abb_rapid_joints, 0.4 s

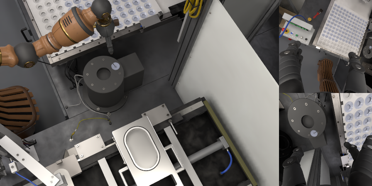R joints 50 1 65 2 -110 -77, 707 -239 403, 8 2 -100, 23 97 4, 105, tips 0 -63 145, 23 103 129, 0 60 147, -23 103 129. L joints 25 114 136 -77 73 -26, 418 369 692, 46 4 -89, 31 -94 12, 126, tips 0 76 145, 23 -74 147, 0 -74 147, -23 -74 147. Torso joints 916. Camera 459 -906 1575, 21 30 -93, 89 -45 5
T_ROB_R: MoveAbsJ [50.0,0.8,64.5,1.8,-110.2,-76.7], vmax, fine, tool0;
T_ROB_R: g_MoveTo 104.8;
T_ROB_R: Set_thumb [0.0,-62.9,145.4];
T_ROB_R: Set_index [23.0,102.7,129.1];
T_ROB_R: Set_middle [0.0,59.5,147.0];
T_ROB_R: Set_ring [-23.0,102.7,129.1];
T_ROB_L: MoveAbsJ [24.9,113.9,136.3,-76.5,72.9,-26.1], vmax, fine, tool0;
T_ROB_L: g_MoveTo 126.1;
T_ROB_L: Set_thumb [0.0,75.7,144.9];
T_ROB_L: Set_index [23.0,-74.1,146.5];
T_ROB_L: Set_middle [0.0,-74.1,146.5];
T_ROB_L: Set_ring [-23.0,-74.1,146.5];
Set_torso [916.0];

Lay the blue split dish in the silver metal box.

T_ROB_R: MoveAbsJ [42.7,2.7,72.4,5.2,-100.8,-42.3], vmax, fine, tool0;
T_ROB_R: g_MoveTo 76.3;
T_ROB_R: Set_thumb [0.0,-52.1,145.1];
T_ROB_R: Set_index [23.0,103.0,129.0];
T_ROB_R: Set_middle [0.0,39.4,146.4];
T_ROB_R: Set_ring [-23.0,103.0,129.0];
T_ROB_L: MoveAbsJ [25.0,113.7,136.2,-76.6,73.0,-26.1], vmax, fine, tool0;
